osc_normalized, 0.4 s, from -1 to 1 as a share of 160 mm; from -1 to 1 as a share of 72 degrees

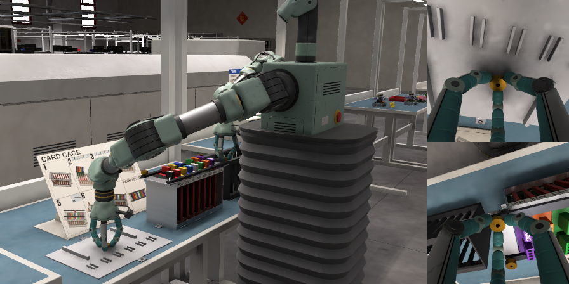R 410 -138 206, 0 0 -100, 71 70 0, 23, tips 0 -19 147, 17 10 147, -17 10 147. L 479 435 16, 0 0 -100, -66 75 0, 24, tips 0 20 147, 18 -10 147, -18 -10 147. Base. Camera -562 1376 627, 55 -81 -20, -83 -56 2

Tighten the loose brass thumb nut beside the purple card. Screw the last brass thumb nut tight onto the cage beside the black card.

[0.002, 0.002, -0.003, 0.004, -0.002, -0.580, 0.93, 0.000, 0.051, -0.029, -0.064, -0.034, -0.038, 0.078, -0.043, -0.040, 0.000, 0.000, 0.000, 0.000, 0.000, 0.000, 0.92, 0.000, -0.047, -0.024, -0.062, 0.032, -0.033, 0.064, 0.037, -0.035, 0.000, 0.000, 0.000]
